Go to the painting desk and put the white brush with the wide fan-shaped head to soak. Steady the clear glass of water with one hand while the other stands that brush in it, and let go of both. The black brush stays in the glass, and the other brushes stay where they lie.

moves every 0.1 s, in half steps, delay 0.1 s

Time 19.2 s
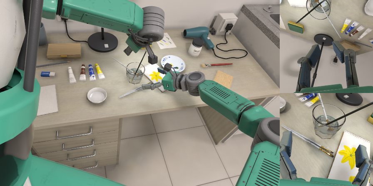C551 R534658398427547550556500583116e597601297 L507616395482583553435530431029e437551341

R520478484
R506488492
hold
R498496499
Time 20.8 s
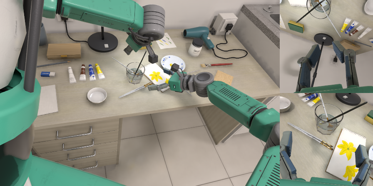C551 R538655395427547549556500583116e601597293 L507616395482583553435530431029e437550341

hold
hold
L495496497
hold
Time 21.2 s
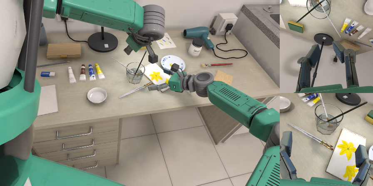C551 R538655395427547549556500583116e601597293 L507616395482583553435530431029e437550341

hold
hold
hold
hold
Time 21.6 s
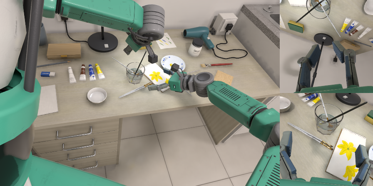C551 R538655395427547549556500583116e601597293 L506616394482583553435530431029e437550341

done
